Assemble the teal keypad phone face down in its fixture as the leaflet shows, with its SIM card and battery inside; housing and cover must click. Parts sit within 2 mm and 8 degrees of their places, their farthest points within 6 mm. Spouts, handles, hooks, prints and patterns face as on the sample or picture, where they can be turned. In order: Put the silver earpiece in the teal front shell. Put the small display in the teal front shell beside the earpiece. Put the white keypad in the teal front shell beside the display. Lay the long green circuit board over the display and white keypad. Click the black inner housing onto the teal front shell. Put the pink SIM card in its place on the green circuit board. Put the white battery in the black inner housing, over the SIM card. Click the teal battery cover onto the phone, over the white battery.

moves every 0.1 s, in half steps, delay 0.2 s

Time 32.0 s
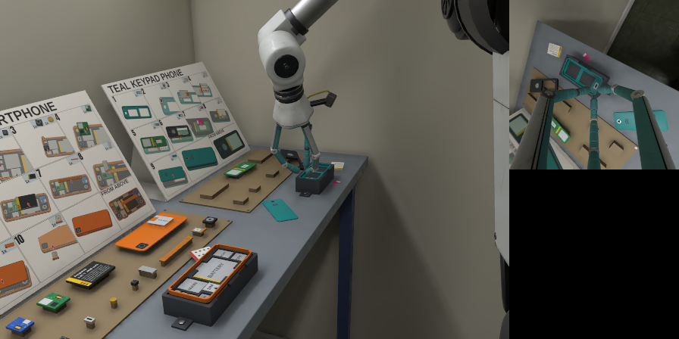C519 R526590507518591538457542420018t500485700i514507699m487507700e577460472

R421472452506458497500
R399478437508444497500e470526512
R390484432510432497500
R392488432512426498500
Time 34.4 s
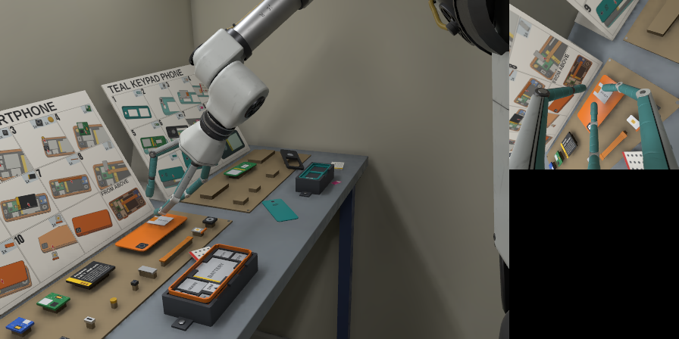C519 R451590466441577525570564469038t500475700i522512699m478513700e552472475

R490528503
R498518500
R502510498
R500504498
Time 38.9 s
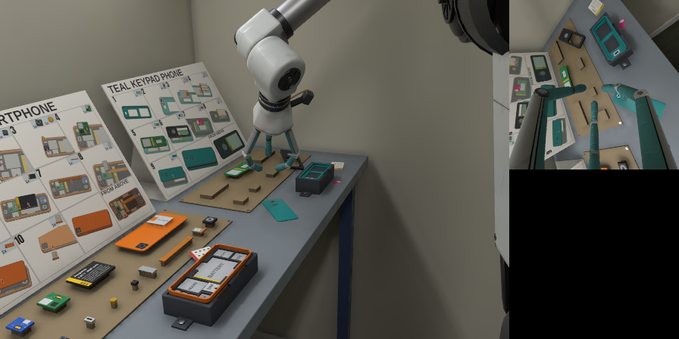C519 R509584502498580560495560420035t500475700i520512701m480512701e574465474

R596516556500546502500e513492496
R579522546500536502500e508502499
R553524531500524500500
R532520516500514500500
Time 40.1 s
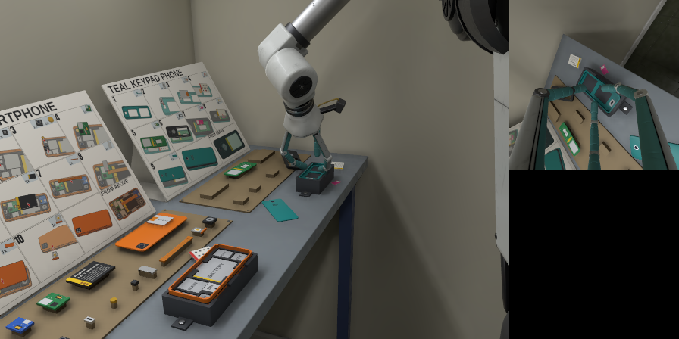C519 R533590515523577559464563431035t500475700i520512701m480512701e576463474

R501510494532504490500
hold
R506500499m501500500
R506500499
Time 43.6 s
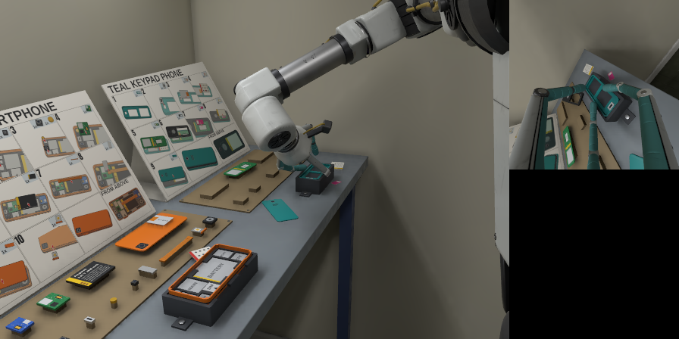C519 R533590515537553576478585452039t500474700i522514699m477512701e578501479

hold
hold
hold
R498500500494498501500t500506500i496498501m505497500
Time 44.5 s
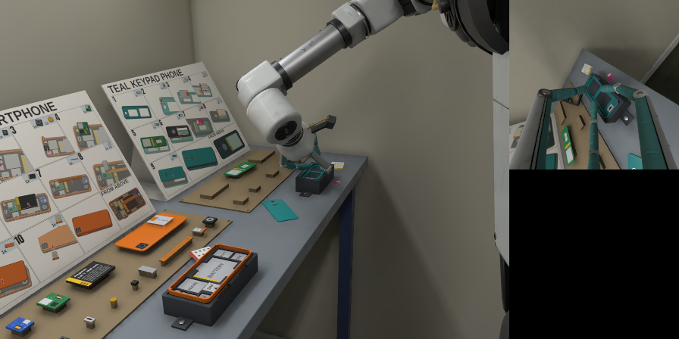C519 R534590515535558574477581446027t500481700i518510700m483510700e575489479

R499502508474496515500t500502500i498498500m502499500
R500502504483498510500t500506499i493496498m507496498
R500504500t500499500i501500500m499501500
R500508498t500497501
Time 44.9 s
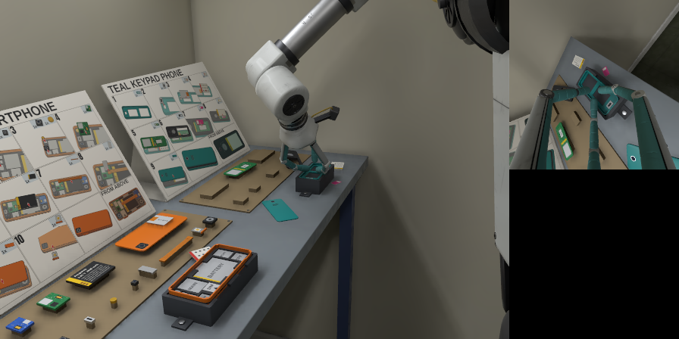C519 R533592516527573562472568432019t500484699i514508699m486508699e572471476

R502508498500502500500
R504506499500504500500i501501501
R508502499500508500500
R512500501500510500500m499501501
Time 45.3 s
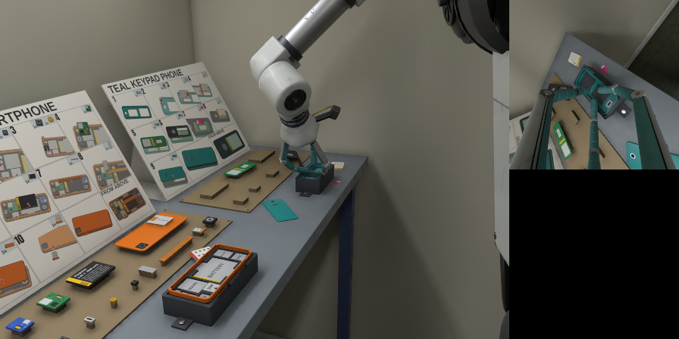C519 R533594516525576560470565430019t500484699i514508699m486507699e573470476

R514500502
R512498501i503501501
R508492499
R506486499i506502502
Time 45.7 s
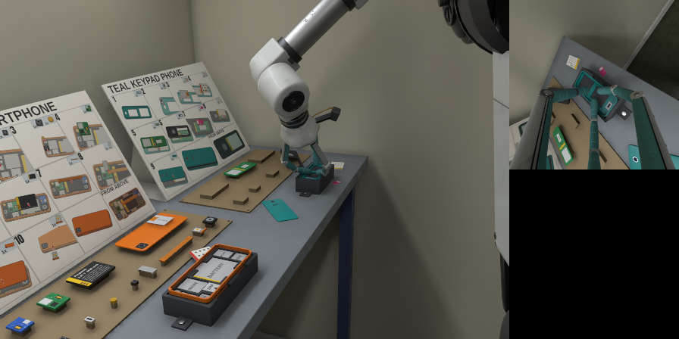C519 R534594516528576558467565431018t500484700i511507699m486508699e573471476

R504482497i507503502
R500480496
R494482497i501500500
R490484497i498499499
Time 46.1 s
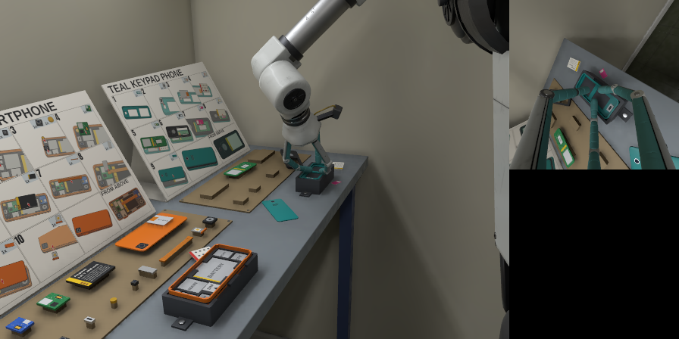C519 R535592516528576558467565431021t500484700i516509700m486508699e573468476

R488488497
R489490495
hold
hold
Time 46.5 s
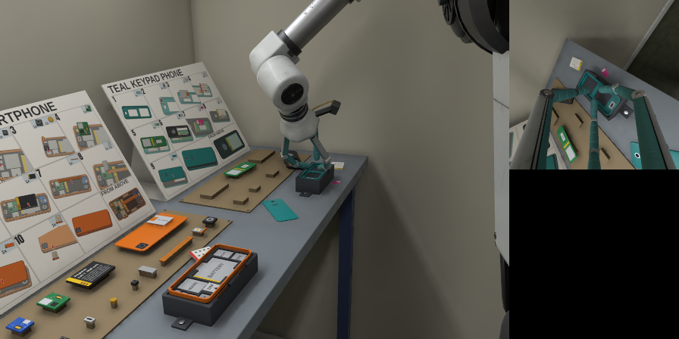C519 R533590516528576558467565431021t500484700i515508699m486508699e573468476

hold
hold
R491486491500496500500t500494500i504503500m495503500
R478476483500490500500t500491500i507504500m492504500
R450468464500476500500
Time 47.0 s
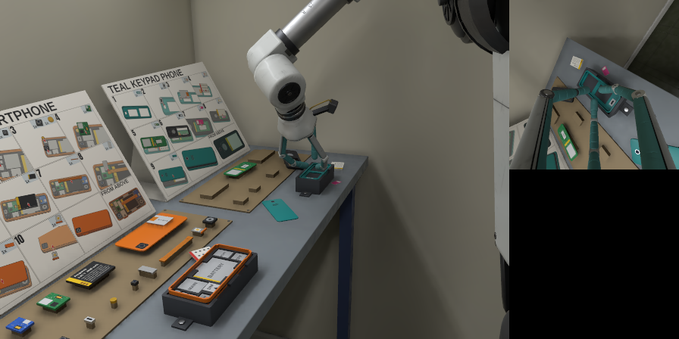C519 R533590516528576558467565431020t500484700i515508699m486508699e573468476

R422468444500462500500m497502500
R400474427500448500500e484504502
R391480422500436500500e483512504
R387486419500428500500e485510504
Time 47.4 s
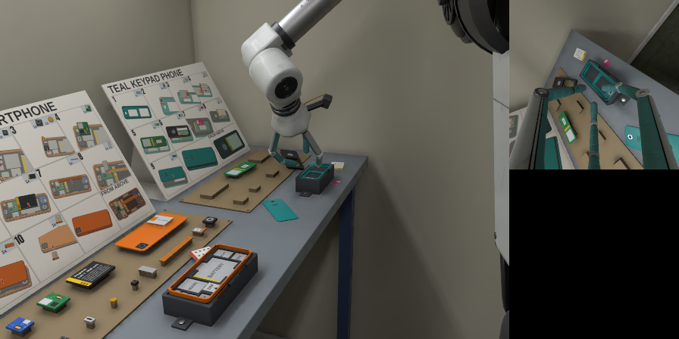C519 R525586512522576561475565428037t500475700i521512699m478512700e573467475

R387490419500422502500e490510503
R389494420500420502500e488504500
R389496424500418502500
R389498424500416500500
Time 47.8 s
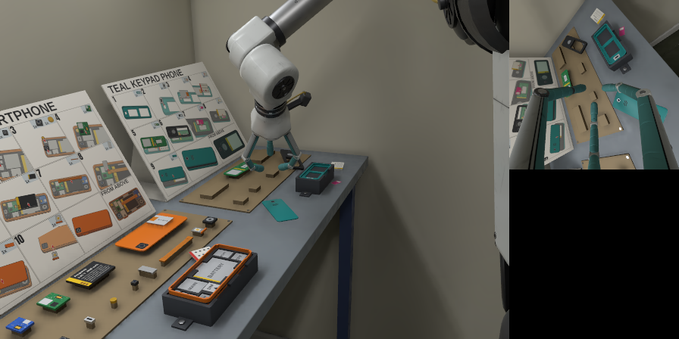C519 R502584498493576564509565424037t500475700i522512699m478513700e569469476

R387498423500416500500e490496501
R387502423498418500500e482500500
R384504425498422502500e476502501
R386508427498428502500e462508499
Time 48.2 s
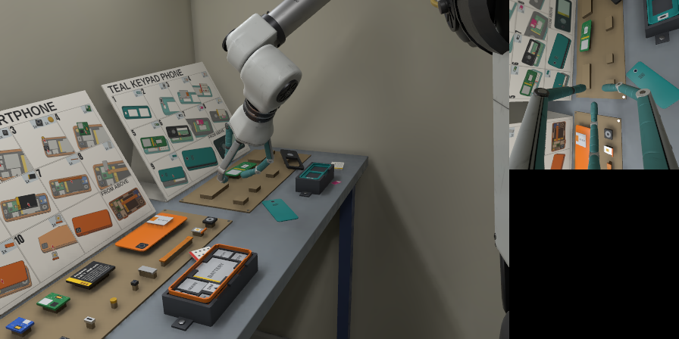C519 R484584486468576556539564435037t500475700i522512699m478513700e568469476

R390512432500436502500e450506500
R403518437500448502500e438506496
R418522447500460502500e434506494
R446524463500474502500
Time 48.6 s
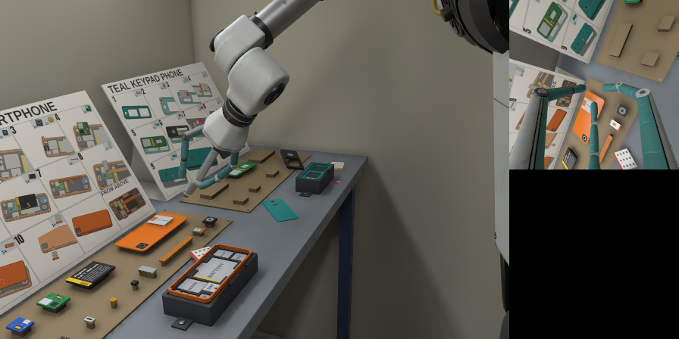C519 R463585473448577537563564456037t500475700i522512699m478513700e561470476

R470520478
R489514489498494500500
hold
R500500498500498500500
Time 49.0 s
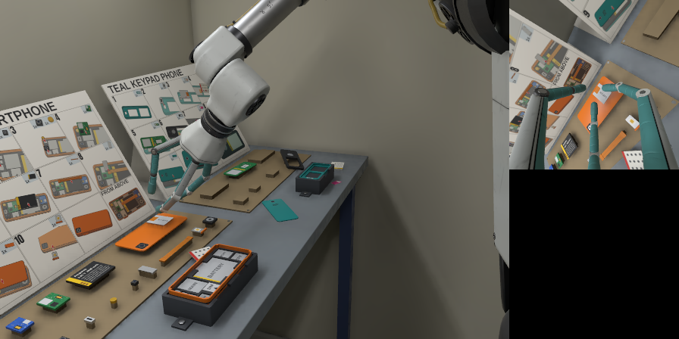C519 R451589466442577527570564469037t500475700i522512699m478513700e551471475

hold
hold
hold
R492510501
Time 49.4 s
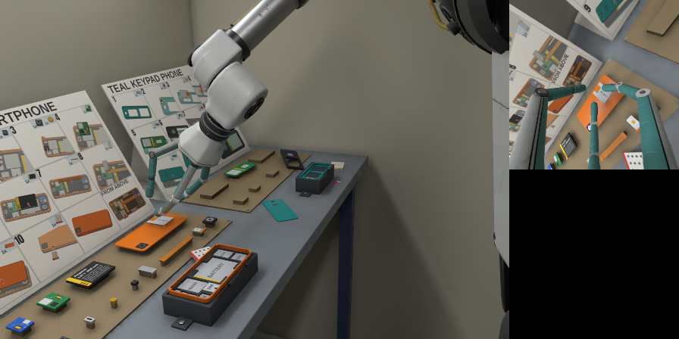C519 R451590466441577526570564470037t500475700i522512699m478513700e551471475

R485524506
R483530506500498502500
R489526505
R498516500
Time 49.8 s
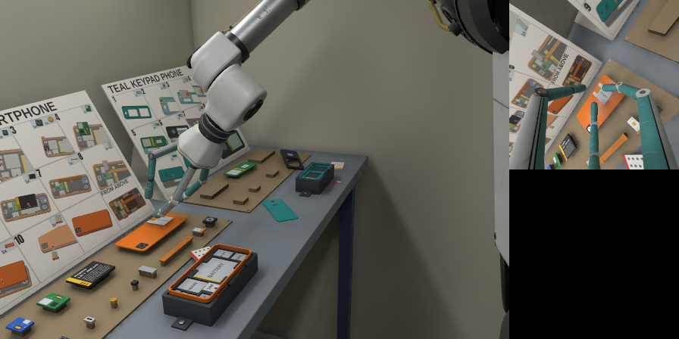C519 R450592466441577526570564470037t500475700i522512699m478513700e549472475

R500508498500500500500
R500504498
hold
hold
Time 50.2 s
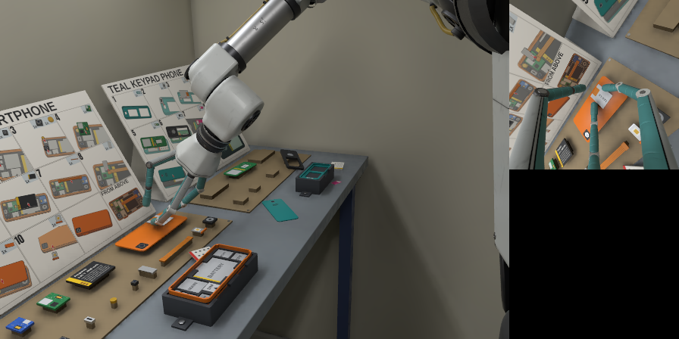C519 R448596467440576525570565470037t500475700i522512699m478513700e547475475

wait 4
R502498498i496498501m504498501
hold
Rm504498501
Ri495499500m505498500
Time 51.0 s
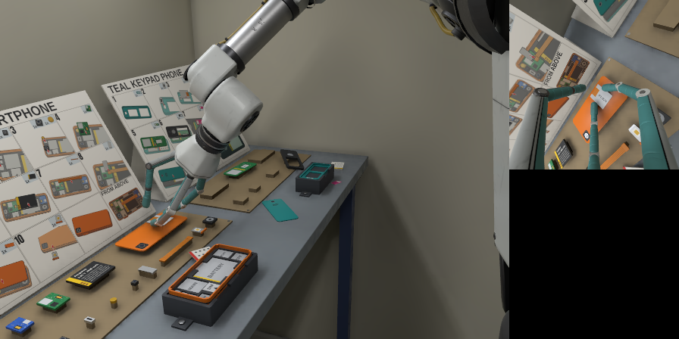C519 R448596467441577525570564470037t500475700i521512700m479512700e547475475

Ri493500500m506498500
hold
Rm506500499
hold
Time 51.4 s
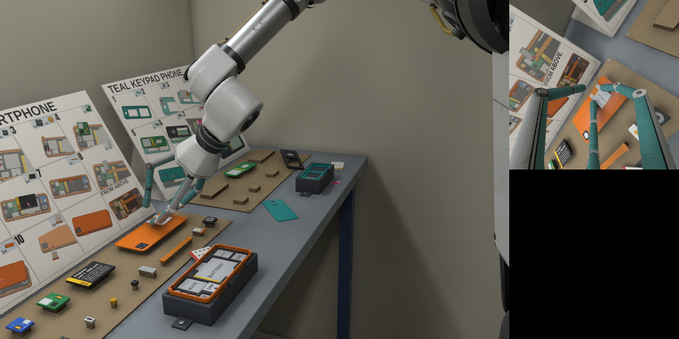C519 R448596467441577525570564470033t500475700i520510701m480510702e547475475

hold
R502490498
R508476501500502500500e514486500
R525456511500510500500e538478503
R542440519500518500500e560474505
R540452517498516500500e554482505
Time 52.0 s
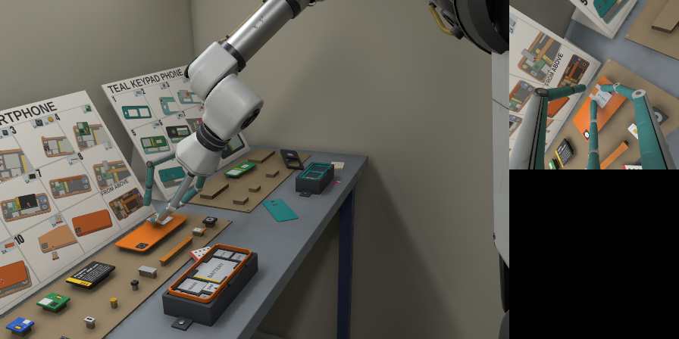C519 R449594467441577526570564469034t500475700i519511702m480510702e548475475

R525472509
R510490503500504500500
hold
hold
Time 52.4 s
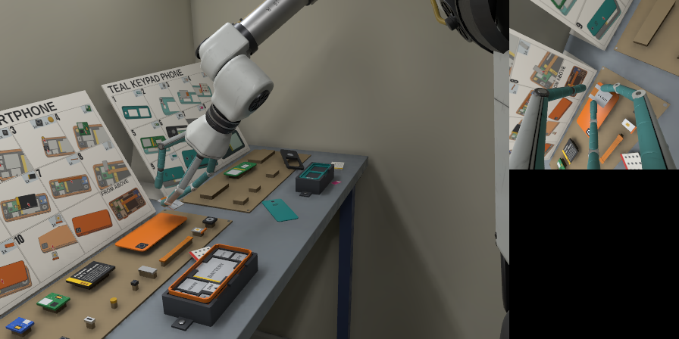C519 R454588471443577529568564463034t500475700i519511702m480510702e556471476

R500496496
R500498496
hold
R521490509500510500500
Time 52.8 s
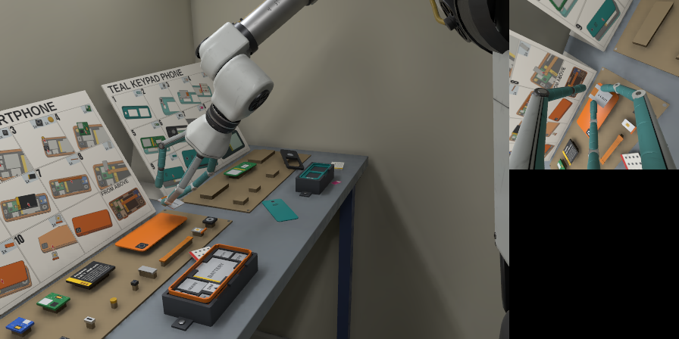C519 R454587471443577530567564463034t500475700i519511702m480510702e556471476

R557478529498528500500e550498504
R593470548496546500500e570490503
R612470558496560500500e565478498
R617476563496568500500e551476494
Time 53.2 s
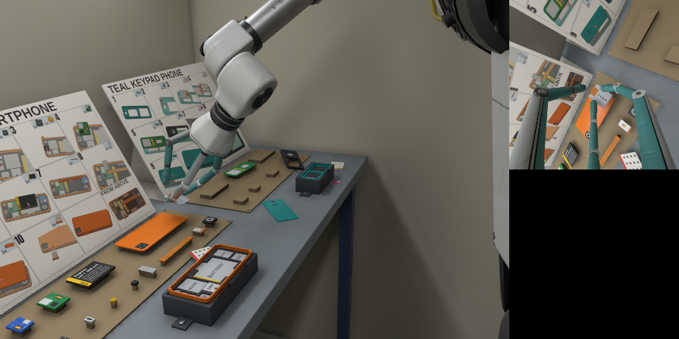C519 R462585475447577536562564454034t500475700i519511702m480510702e563471476

R617484565496574500500e535474492
R619488565496578500500e525474491
R619492565496580500500e519476492
R619494565496580500500e517478492
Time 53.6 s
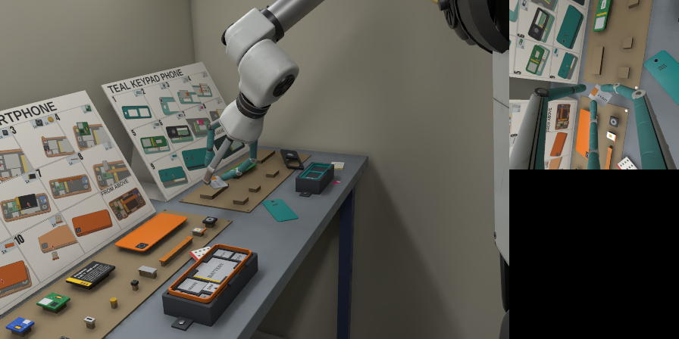C519 R482583487465578551539562432034t500475700i519511702m480510702e570466475

R617498567496580501500e517480492
R616500569496578501500e517480492
R616502569496576503500e517480492
R617504567498570504500e517480492
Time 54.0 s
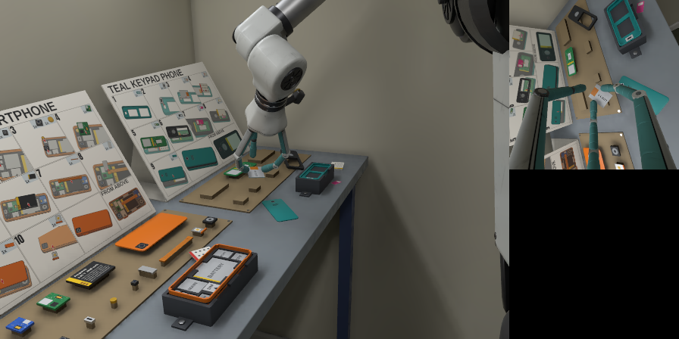C519 R504583499490580559503560420034t500475700i519511702m480510702e573462473

R615508565498562502500
R605514560498552502500
R590520552498540502500
R568522539500528502500
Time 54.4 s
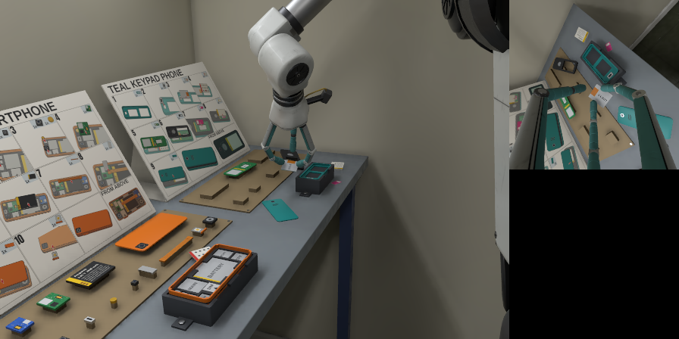C519 R522584509509581558475558422034t500475700i519511702m480510702e575459472

R544522522500518500500
R521518509500510500500
hold
hold
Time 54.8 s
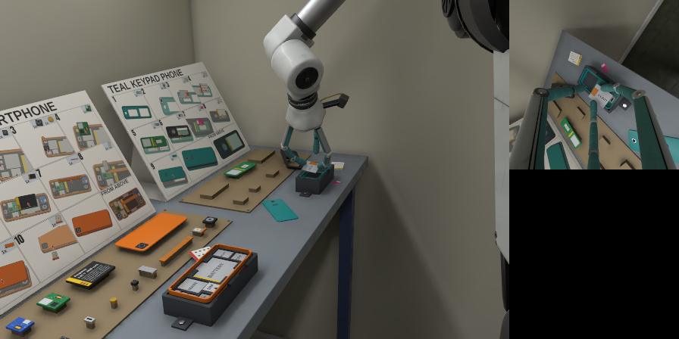C519 R534589516518582555462557427034t500475700i519511702m480510702e577459472

hold
hold
R505504505481498506500
R508508513462494511500
R510510519456494517500
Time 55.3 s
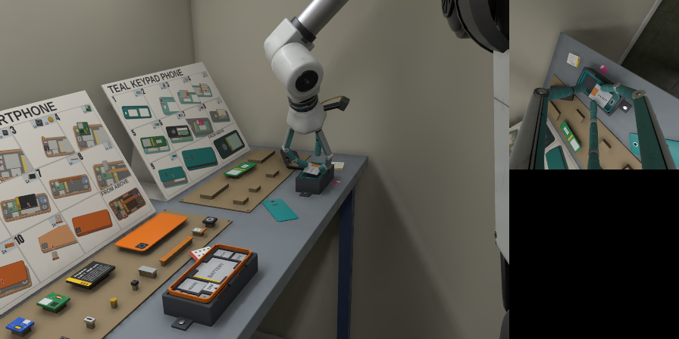C519 R534589516518582555461557428034t500475700i519511702m480510702e577460472

R506510519464494516500
R503508510478496511500
R501502504
R504500499
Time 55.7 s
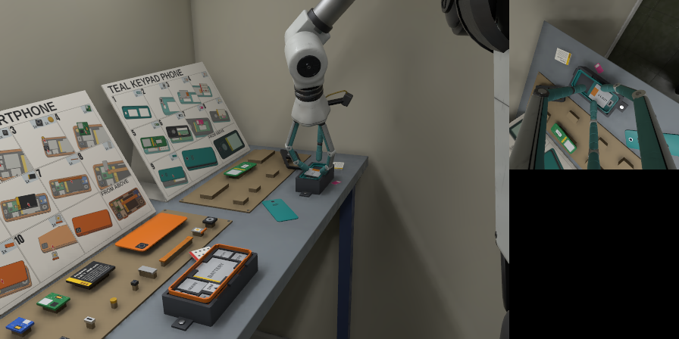C519 R534593517510593535460536416034t500475700i519511702m480510702e583457470

R506498499
R506498499
R506498499500500498500
R500502498503500488500
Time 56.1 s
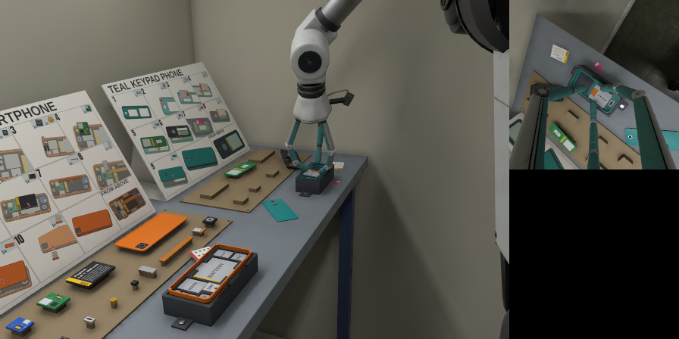C519 R534593518508594533460533414034t500475700i518511702m479510702e584457470

R495504495504500480500i496499499
R493502495504500482500i497499499
Rm506499499
R500498498502500496500i496501500m504501500
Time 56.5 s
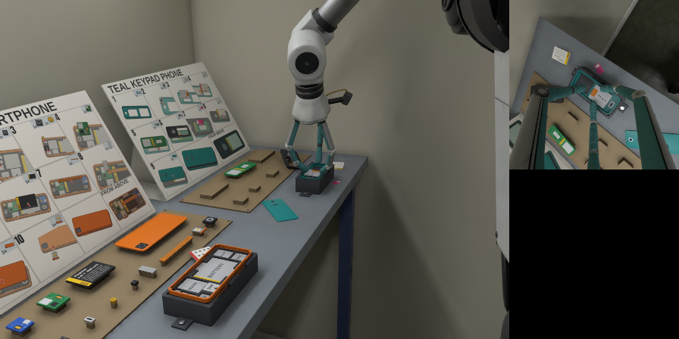C519 R535593518513593534462536415034t500475700i518510701m479511702e582458471

hold
hold
R500498496
hold
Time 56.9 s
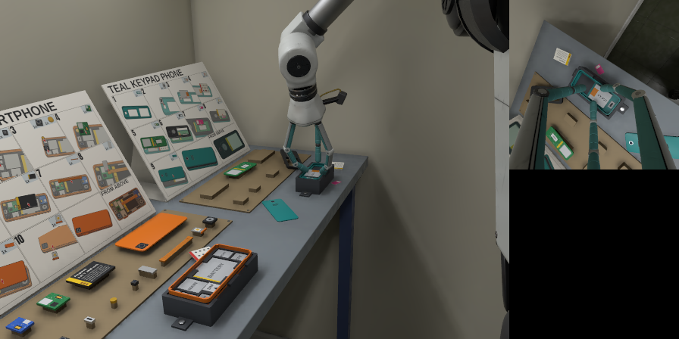C519 R534593518517592535464539415034t500475700i519511702m480510702e580460472

hold
Ri504502500m496502500
Ri505503500m495503500
hold
Ri506503501m495503501
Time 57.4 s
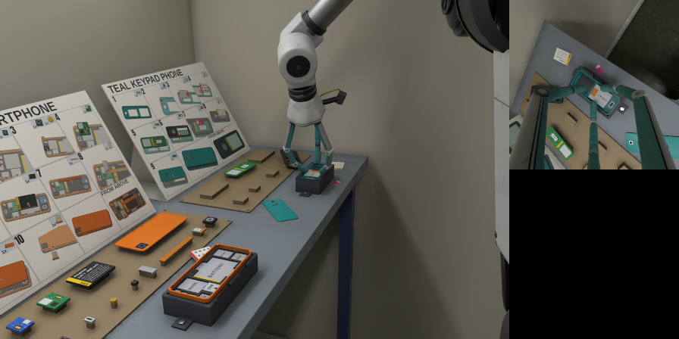C519 R534593518517592535464539415034t500475700i519511702m479511702e580460472

Rm495504501
hold
hold
hold
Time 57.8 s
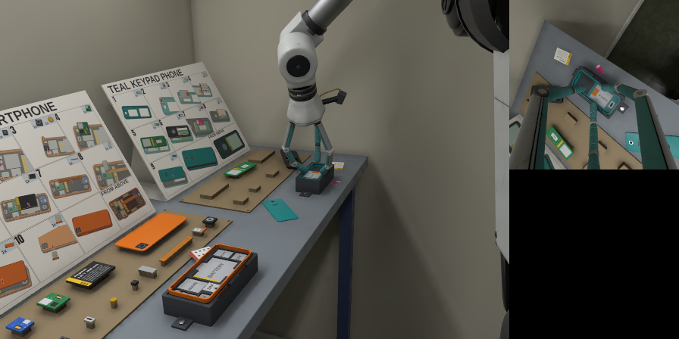C519 R534593518517592535464539415036t500475700i521512701m478512701e580459472

hold
R502496498i500500501m500500501
R502492498i500500501m500500501
R502486498t500499500i501500500m499500500
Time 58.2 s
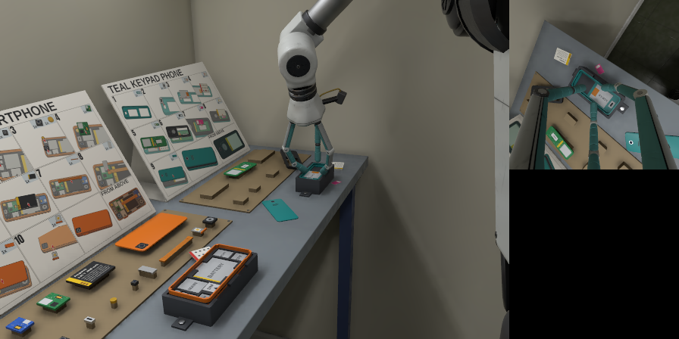C519 R534593518517592535464539415036t500475700i521512702m478512701e580459472

R500478498t500498500i502501499m498501499
R500478498i504502499m498502499
R500480496t500501500i502502499m500501499
Ri500501499m501500499
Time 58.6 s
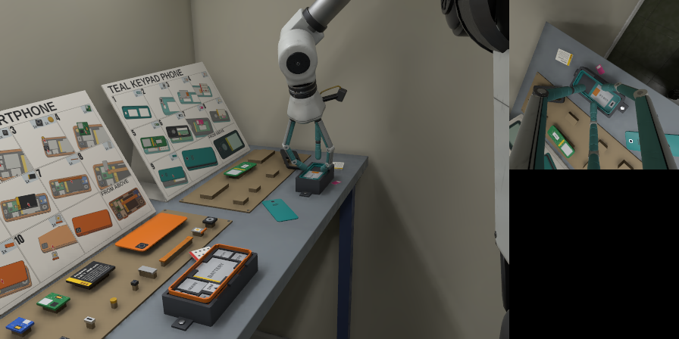C519 R534590518517592535464539415040t500473700i523512701m476513701e580458471

Ri499500499
Ri499499499m501500499
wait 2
R495488489500498500500t500497500i503502500m497502500
R485480474500494500500
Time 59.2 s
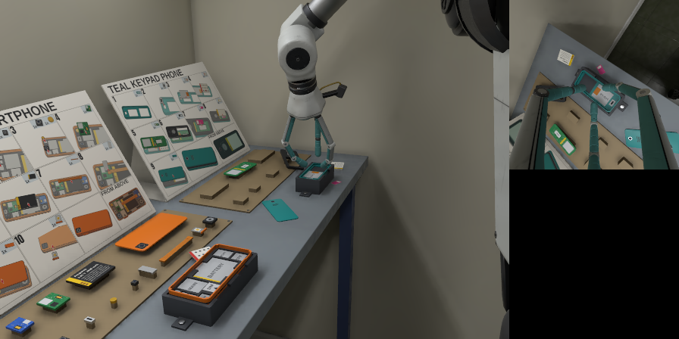C519 R534589517517592535464539415038t500475700i522512700m478513700e581457471

R465474445502488500500
R448476419502480500500
R432480399502472500500
R425486388502466500500
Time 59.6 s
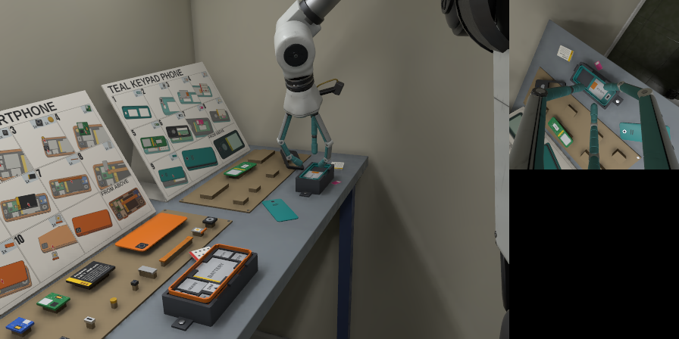C519 R531586513516592536467539414044t500472700i525514700m475514700e580455470

R424490384504462500500e469514508
R424494384504458500500
R424494384504456500500
R424496384504454500500
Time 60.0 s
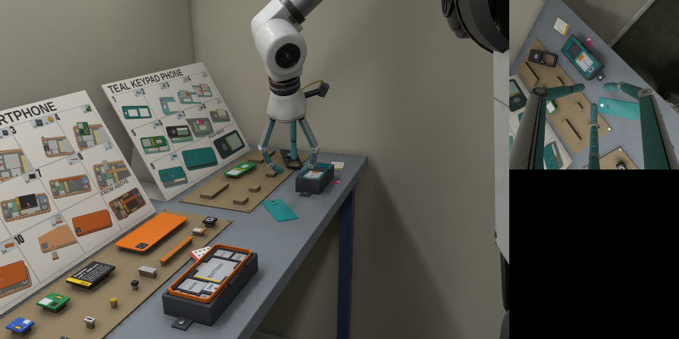C519 R518584495508591540485541410045t500472700i525514700m475514700e577455470

R424498384504452500500e463554524
R424500384504452502500e455560523
R424500384504452502500e436548514
R424502386504454502500e417526504
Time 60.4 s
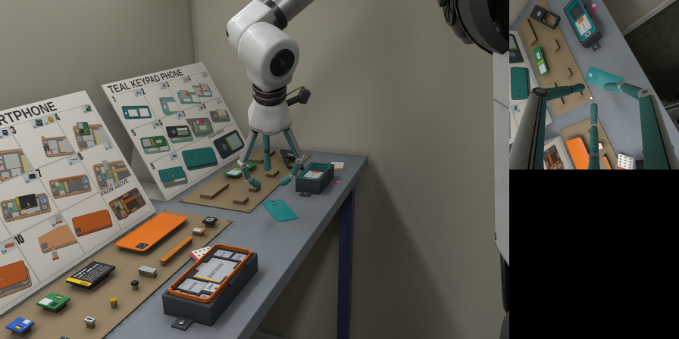C519 R504584476497590543509543410045t500472700i525514700m475514700e570462473

R424504386504456502500e391498488
R422508383503458504500e372482472
R426514386501462504500e368480461
R431520393500466504500
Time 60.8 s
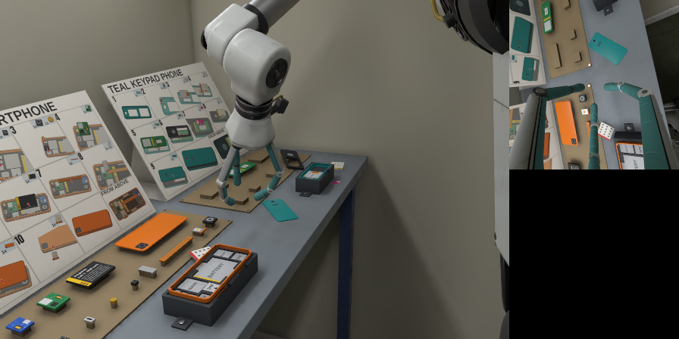C519 R490585458485589543532546417045t500472700i525514700m475514700e556466474

R441528406500472502500
R453534426500478502500
R470534450500486502500
R485528472498492502500
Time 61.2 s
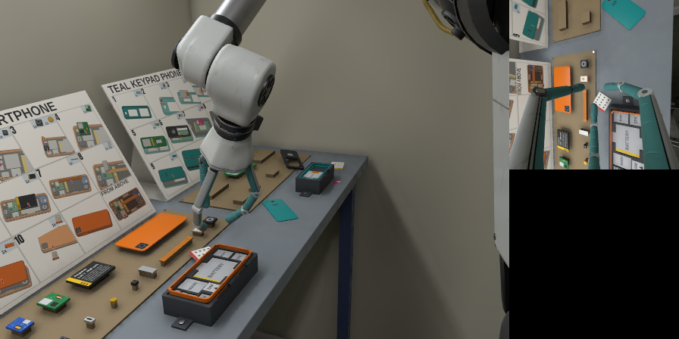C519 R476589439475588540547547426045t500472700i525514700m475514700e527463465

hold
hold
R502500498
hold
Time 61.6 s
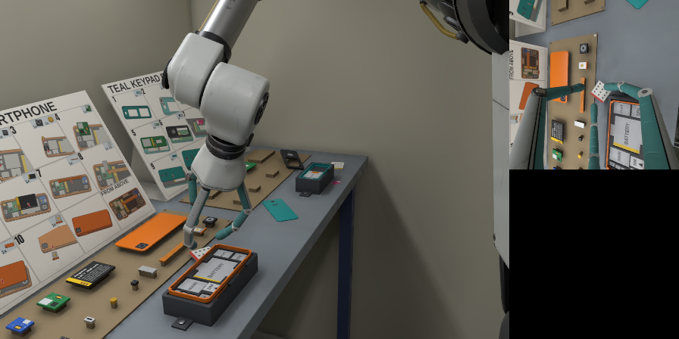C519 R474593436473588539550547427045t500472700i525514700m475514700e523465463

hold
hold
R498514504505502507500
R495528509508504513500
R495534509508504515500
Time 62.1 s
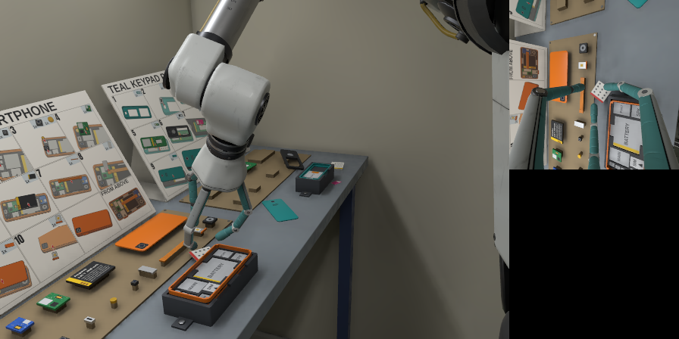C519 R474593436473588539550547427045t500472700i525514700m475514700e523466463

R497528506
R500518500503502506500
R502512498
R500506498
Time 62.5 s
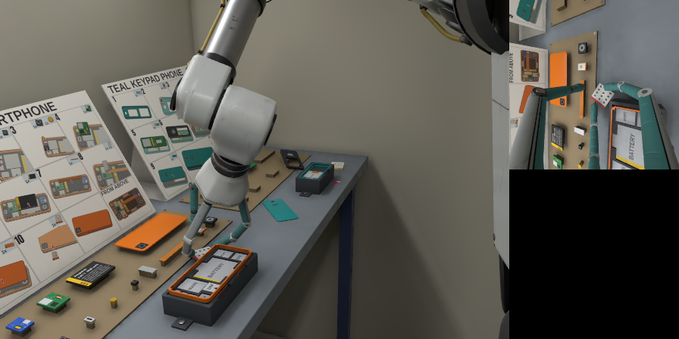C519 R473598438468585543545553428045t500472700i525514700m475514700e519470462

hold
hold
hold
Ri496498501m504498501
hold
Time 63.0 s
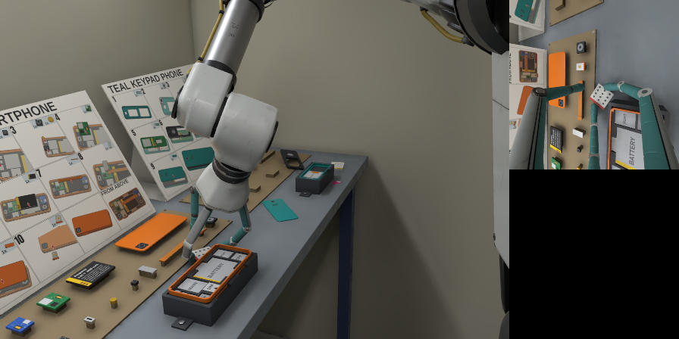C519 R473600438468584543544554428045t500472700i525514700m475514700e517472462

Ri495497500m505497500
R502498498i493497499m506497499
Ri494498499m505499500
hold
Ri495500500
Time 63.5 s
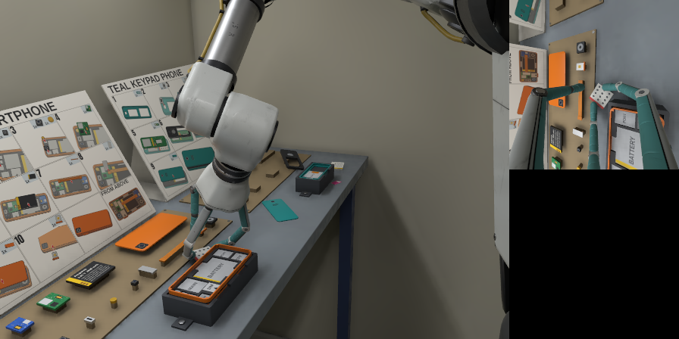C519 R473600438468584543544554428040t500472700i523512701m477512701e517472462

Rm505500499
Ri495500499
hold
hold
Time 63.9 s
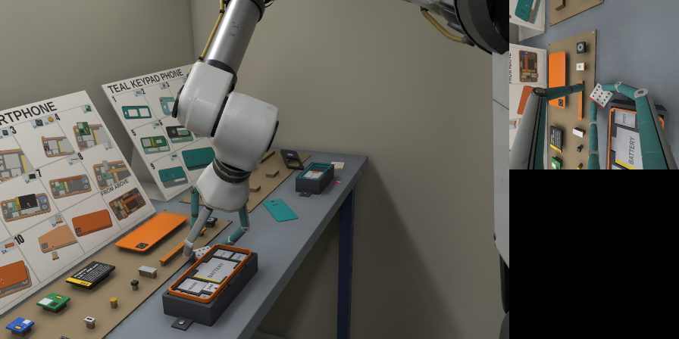C519 R473600438468584543544554428040t500472700i522512701m477511701e517472462

R502488500
R506474503500498500500
R516450518500496498500e558462521
R526434532500494498500
